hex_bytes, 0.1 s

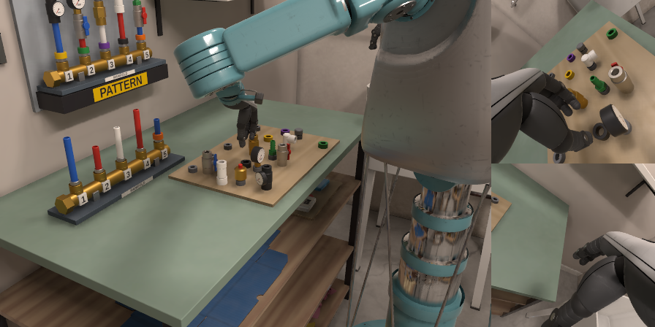R 420 268 1367, 0 100 0, -64 0 77, 96, tips 15 -12 123, 21 106 124, 4 106 125. L -3 441 1096, 0 100 0, -34 0 -94, 37, tips 15 -21 124, 21 -73 125, 4 -73 125. Base. Camera 529, 0 42 91, 100 1 0

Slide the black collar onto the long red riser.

80080080080080080000080080080080080080080080080080580088D7FC8168259D6800800800800800800800800800800800800
